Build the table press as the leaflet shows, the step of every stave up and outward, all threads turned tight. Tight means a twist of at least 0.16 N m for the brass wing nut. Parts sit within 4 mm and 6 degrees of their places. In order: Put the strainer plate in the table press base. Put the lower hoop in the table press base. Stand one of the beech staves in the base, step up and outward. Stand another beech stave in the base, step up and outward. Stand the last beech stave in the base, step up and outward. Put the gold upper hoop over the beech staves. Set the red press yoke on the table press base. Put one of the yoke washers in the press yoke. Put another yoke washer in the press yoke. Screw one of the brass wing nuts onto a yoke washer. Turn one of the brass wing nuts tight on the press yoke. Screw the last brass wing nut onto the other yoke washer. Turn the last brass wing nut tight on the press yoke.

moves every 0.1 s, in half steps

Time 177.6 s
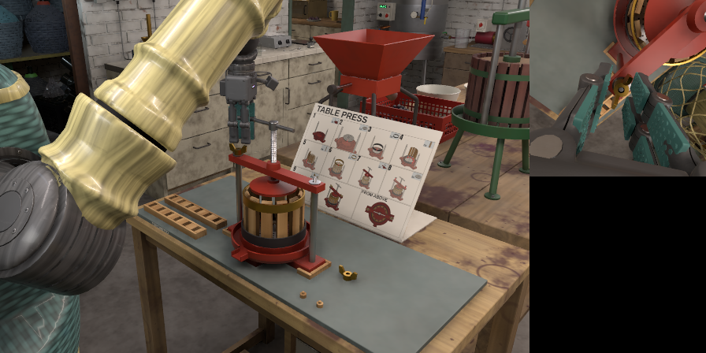C523 R488595537499600501479501402024e517483432

R545496514500454500500e541534496
R551500515500454500500e543538496
R559502513500454498500e545540492
R564504508500454498500
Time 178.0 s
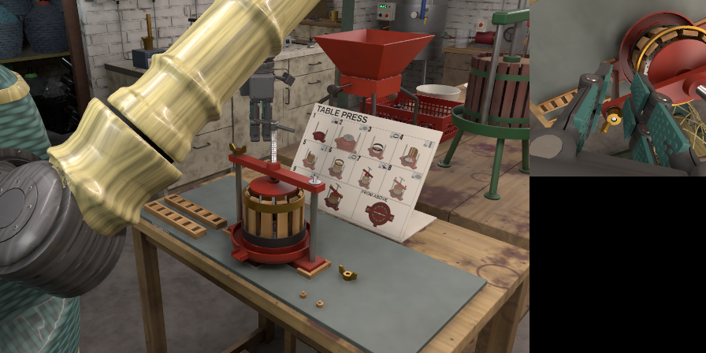C523 R500594540500600501514501401024e527491431

R564504500500454500500
R567506494500454500500
R565510488500452500500e547536474
R564510482500452500503e547536468
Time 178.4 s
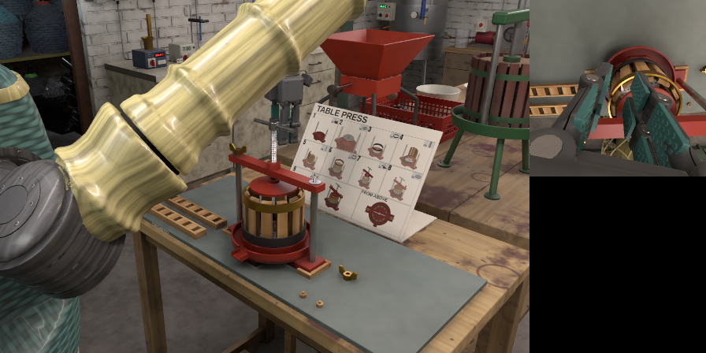C523 R515596538499600501548501413024e537499427

R563510474500454498500e544532462
R561512465500454498500
R556512459500454500500
R553514453500454500500
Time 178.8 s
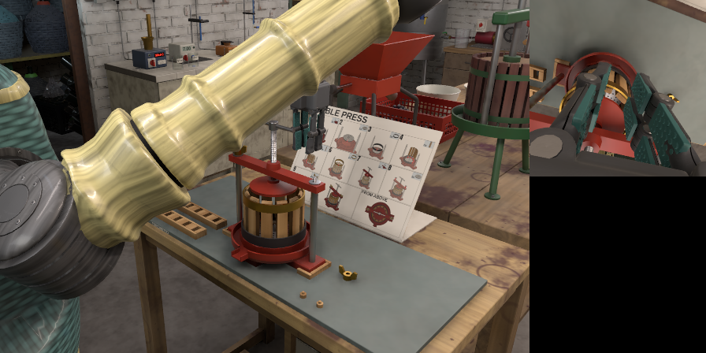C523 R528599530499600501576501435027e546505417

R549518446500452500500e541530442
R543520442500454500500e542532438
R540522437500454500500e536530435
R534524433500454500500e532528433
